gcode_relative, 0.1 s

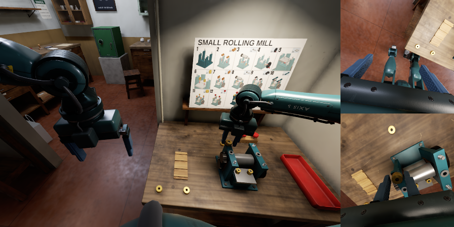R 418 -285 149, 0 0 -100, -43 -90 0, 32. L 330 130 270, -1 0 -100, 0 -100 0, 110. Base. Camera 115 -10 552, 78 -9 -61, -12 -99 0

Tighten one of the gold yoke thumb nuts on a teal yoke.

T1 G91 G1 X-0.4 Y-0.4 Z-0.4 A0.0 B0.0 C12.2 S31.8
